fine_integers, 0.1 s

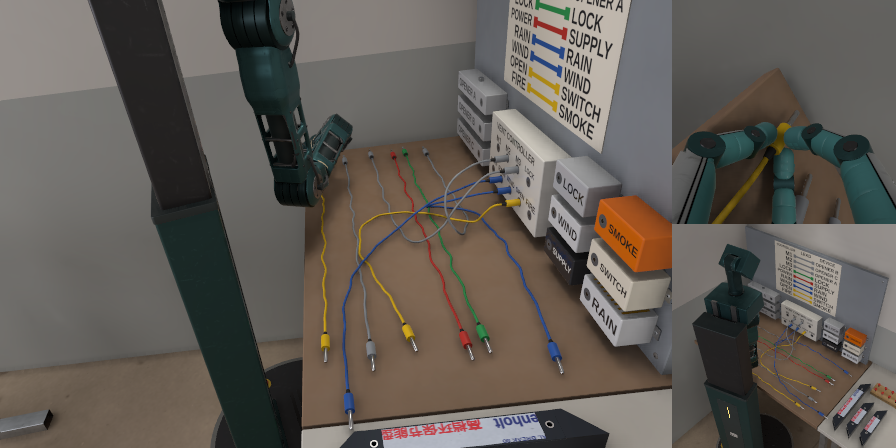R 257 439 27, 24 84 -49, 90 0 45, 11, tips 0 -16 153, 8 5 151, -14 8 153. Base. Camera -55 -872 605, 21 83 -52, 94 -31 -11
25702,43905,2726,-14840,-19211,-13260,1075,0,-1591,15262,800,462,15054,-1375,794,15265,0,0,0

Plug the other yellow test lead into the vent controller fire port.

25366,44442,4772,-14425,-19033,-13823,0,0,-1249,15132,800,435,15056,-881,497,15034,20,0,-2
